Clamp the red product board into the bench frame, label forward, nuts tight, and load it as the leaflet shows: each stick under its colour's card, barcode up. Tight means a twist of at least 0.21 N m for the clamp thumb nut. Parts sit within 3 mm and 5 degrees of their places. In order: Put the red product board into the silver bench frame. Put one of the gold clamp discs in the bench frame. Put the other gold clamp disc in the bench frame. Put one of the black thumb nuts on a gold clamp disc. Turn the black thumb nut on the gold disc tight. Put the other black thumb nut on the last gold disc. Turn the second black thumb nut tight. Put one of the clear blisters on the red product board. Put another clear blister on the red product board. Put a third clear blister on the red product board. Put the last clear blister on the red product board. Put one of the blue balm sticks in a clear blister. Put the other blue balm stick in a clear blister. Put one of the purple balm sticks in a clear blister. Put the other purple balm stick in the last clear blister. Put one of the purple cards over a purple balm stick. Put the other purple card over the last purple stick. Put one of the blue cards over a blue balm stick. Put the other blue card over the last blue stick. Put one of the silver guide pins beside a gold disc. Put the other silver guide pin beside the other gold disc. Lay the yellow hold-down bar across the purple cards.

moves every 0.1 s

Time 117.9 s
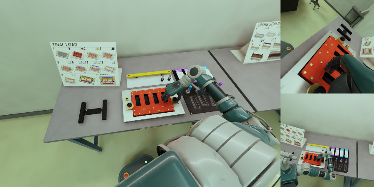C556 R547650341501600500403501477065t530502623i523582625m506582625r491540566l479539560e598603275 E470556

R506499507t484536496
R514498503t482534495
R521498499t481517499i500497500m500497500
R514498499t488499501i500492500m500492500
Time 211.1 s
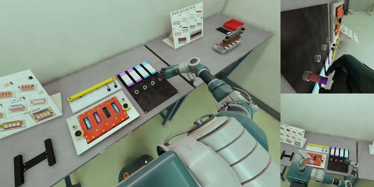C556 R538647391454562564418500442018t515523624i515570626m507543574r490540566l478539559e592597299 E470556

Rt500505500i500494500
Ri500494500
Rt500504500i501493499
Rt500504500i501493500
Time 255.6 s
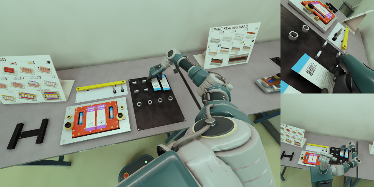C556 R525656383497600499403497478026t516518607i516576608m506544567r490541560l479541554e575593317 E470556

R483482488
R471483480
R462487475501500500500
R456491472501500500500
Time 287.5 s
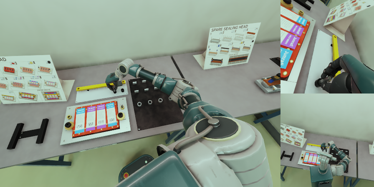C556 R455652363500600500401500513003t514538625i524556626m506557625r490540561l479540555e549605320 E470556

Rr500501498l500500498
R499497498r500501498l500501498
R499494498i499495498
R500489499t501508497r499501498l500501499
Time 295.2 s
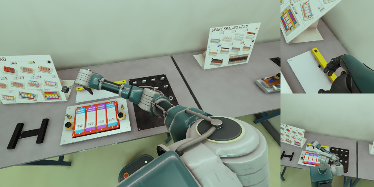C556 R420646357500600499445501583040t515519625i523575626m507574625r490541566l478539559e513610314 E470556

R519503532501519500500
R519502531501519500500
R516501527500517500500
R513501521500514499500
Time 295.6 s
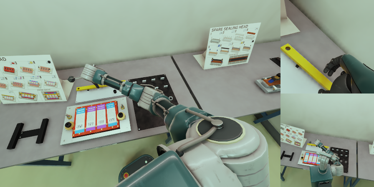C556 R428648371500600499470500595040t515519625i523575626m507574625r490541566l478539559e512609314 E470556

R508500513501509499500
R503499504501504500500
R500499499
hold
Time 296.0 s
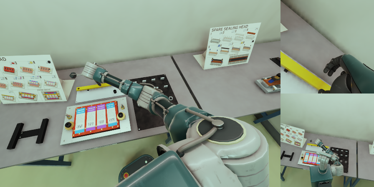C556 R430648375500600500478500598040t515519625i523575626m507574625r490541566l478539559e511608315 E470556

hold
hold
hold
R499500498
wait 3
R500507499
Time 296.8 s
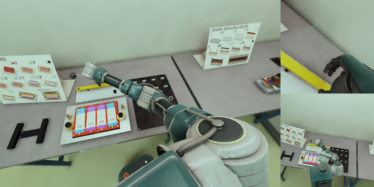C556 R430648375500600500478500598040t515519625i523575626m507574625r490541566l478539559e511608315 E470556

R501514499
R501517499
R500515500
R500513499
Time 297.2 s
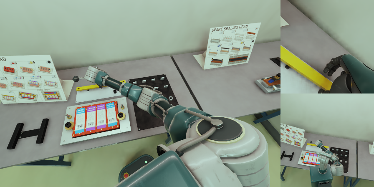C556 R430655375500600500478500598040t515519625i523575626m507574625r490541566l478539559e511609313 E470556

R500510499
R500505499
R500501498
hold
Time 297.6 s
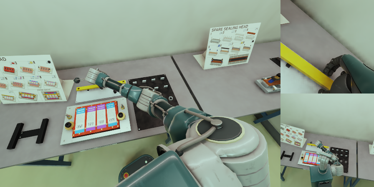C556 R430658375500600500478500598040t515519625i523575626m507574625r490541566l478539559e511610313 E470556

Rt500508500i500494500m500495500
Ri500488500m500489500
Ri500489500m500489500
Rt500506500m500495500
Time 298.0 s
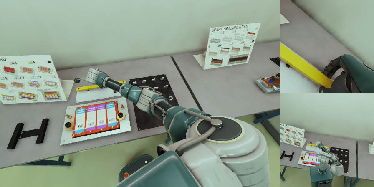C556 R430658375500600500478500598024t515526625i524565626m507565626r490541566l478539559e511610312 E470556

Rt501508498i500497499m499498499r500499499
Rt502522492i499491496m499493496r500500497l501501498
Rt504533486i498485494m499486493
Rt503529489m499487494r500500497l501501497
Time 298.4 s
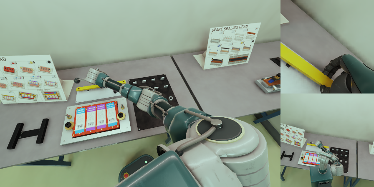C556 R430658375500600500478500598020t515530624i524565625m506565625r490541564l479540557e511610312 E470556

Rt503531487i497482494m499485493r500500497
Rl500500498
Rt504530488i498483495m500485494r500500497l500500498
hold
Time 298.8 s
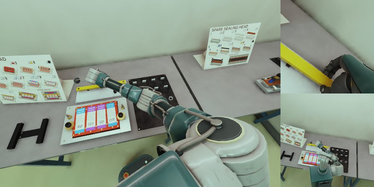C556 R430658375500600500478500598020t515529624i524564626m506564625r490540560l479540555e511610312 E470556

Rt503528489i498484495m500487495r500500497l500501498
Rt502526490i497486495m499488495l500501498
Rt502522493i498488496m499490496r500501497l500501498
R499496499t502520493i498489496m499491496l500501498
R500492497t502519494
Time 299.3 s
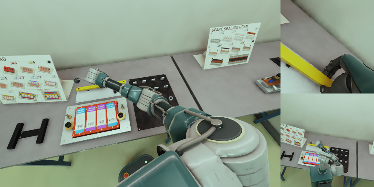C556 R430658375500600500478500598021t515529624i524564625m506564625r490541557l478541552e511610312 E470556

R500487489r499501499e504498503
R501484478t502521493i499488496m500490496
R502481465t502524492i499487496m500489496r499502499
R502482456t503526491i498486496
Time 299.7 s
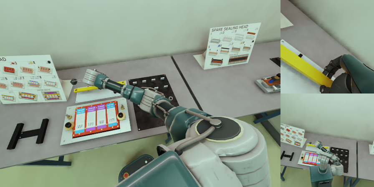C556 R431652366500600500478500598021t515529624i524564625m507564625r490542556l478542551e515612312 E470556

R502483452m499488495
R502484451t503525491
R502485451t503524491i498487495m499488495
R502486450500500499500t503523492m500489495e501508490
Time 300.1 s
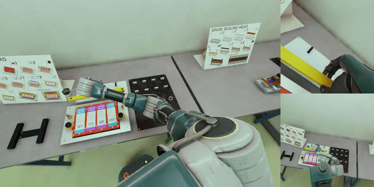C556 R432645346500600501478499598020t514529624i523564626m506564625r490543556l478542551e518618307 E470556

R502487450i499487496e499508490
R502489452e497508488
R502496460t503525491i498487496e497508487
R501501470500500500500t503524492e498507489
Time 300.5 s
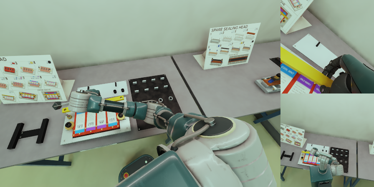C556 R433641327500600501478499598020t514529624i524564625m507565625r490543556l478542551e518622302 E470556

R500503483e498504494
hold
Rt503523492i498488496m499490496
hold
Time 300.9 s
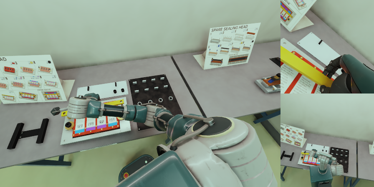C556 R434642323500600501478499598020t515529624i524564625m507564625r490543556l478542551e518623300 E470556

R500499498
R500500496500502500500
R500502496500503500500
R499502497500502501500
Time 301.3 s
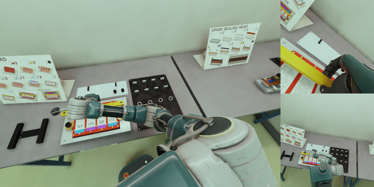C556 R434643322500600501481499598021t515529624i523564625m507564625r490543556l478542551e517623299 E470556

hold
R500499498500500500500
hold
hold
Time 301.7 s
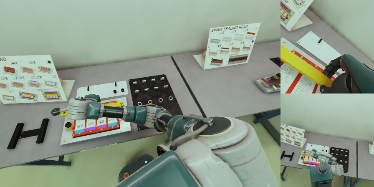C556 R434643322499600501481499598021t515529624i523564625m507564625r490543556l478542551e517623299 E470556

R500501498500499500500
R500504499
R500506499
R500506499
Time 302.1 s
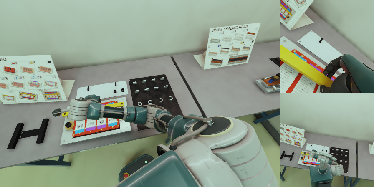C556 R434645322499600500481500598021t515529624i523564625m507564625r490543556l478542551e518624299 E470556

hold
hold
R500499498
hold
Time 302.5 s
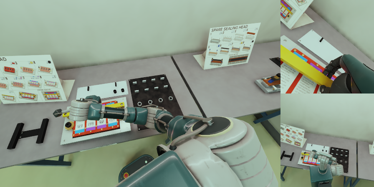C556 R434646322499600500481500598021t515529624i523564625m507564625r490543556l478542551e518624298 E470556

R500500499
R499505499
R499511498
R500513498
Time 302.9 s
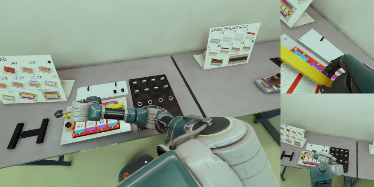C556 R434649322500600500480500598021t515529624i523564625m507565625r490543556l478542551e519625297 E470556

R500512498
R500507499
hold
hold
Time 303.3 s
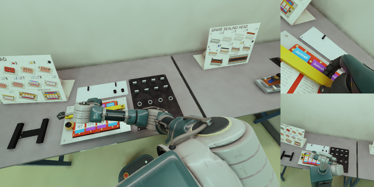C556 R434652322499600501481499598021t515529624i523564625m507564625r490543556l478542551e520625297 E470556

Rt502512497i499494498m499495498
Rt499500500i500500501m500499500
Rt500499500i500501500m500501500
Rt500499500i500502500m500502500
Rt500499500m500503500
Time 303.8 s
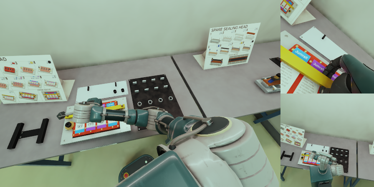C556 R434653322499600500481499598025t514526624i523566626m506566625r490543556l478542551e520625297 E470556

Rt500498500i500503500m500503500
Rt501494500i500506500m500508501r500498504l501498502
Rt501494500m500508501r500499503l500499503
Rt501496500m500508501r500498507l501498506
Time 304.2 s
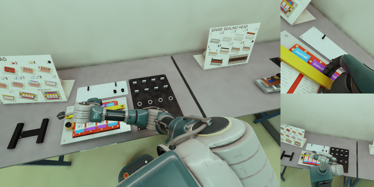C556 R434653322499600500481499598036t515521624i523572626m506572625r490542559l478541553e520625297 E470556

Rm500506501l500499504
Rt500501500m500505501r500500504
Rr500500502l500500502
Rr500500502
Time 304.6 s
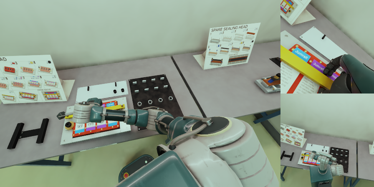C556 R434652322499600501481499598037t515521624i523572626m506575625r490541564l478539558e520625297 E470556

R499499499
R499497499m500502501r500500502l501500501
R500494499m500501501
R500490498m500497500l501500501
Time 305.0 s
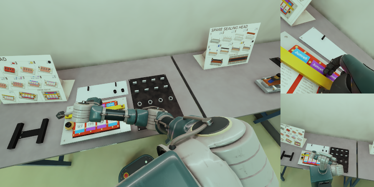C556 R434651322499600500481500598038t515522624i523572626m506577626r490541566l479539559e519625297 E470556

R500486498m500496499
R501478501500498500500e497493510
R503469506500496500500e499490516
R510467516500494500500m500499500
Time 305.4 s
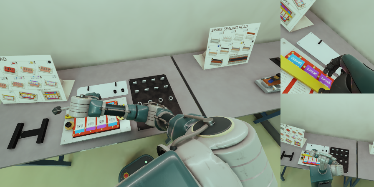C556 R435640324499600500476499597036t515522624i523572626m506573625r490541566l479539559e519623301 E470556

R517471527500490500500
R523477535500486499500
R526482539500485499500
R527486541500485500500
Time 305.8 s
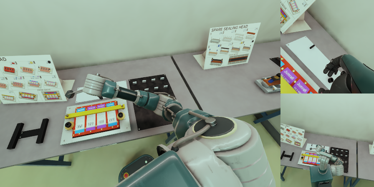C556 R445631340500600500457500590036t515522624i523572626m506572625r490541566l479539559e529617310 E470556

R526488541500485500500
R523491536500486500500e533482516
R519493529500488500500
R513496519500492500500
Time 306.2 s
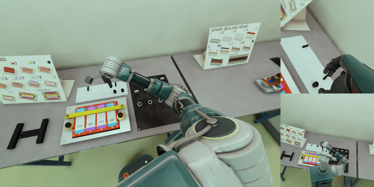C556 R454627355501600500440500580036t515522624i523572626m506572625r490541566l479539559e543610317 E470556

R505498508
hold
hold
R500500498
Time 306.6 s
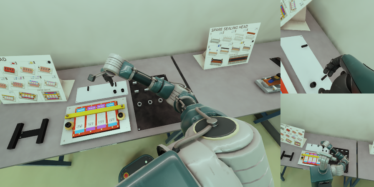C556 R455627356500600500439500579036t515522624i523572626m506572625r490541566l479539559e545609318 E470556

hold
hold
R500500498
hold
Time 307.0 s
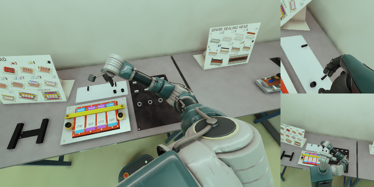C556 R455627356500600500439500580036t515522624i523572626m506572625r490541566l479539559e545609317 E470556

hold
R500500499
hold
hold
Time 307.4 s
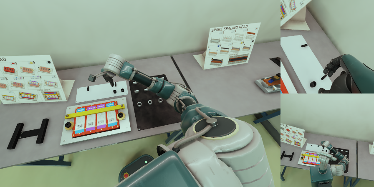C556 R455627356500600500439500580036t515522624i523572626m506572625r490541566l479539559e545609317 E470556

done
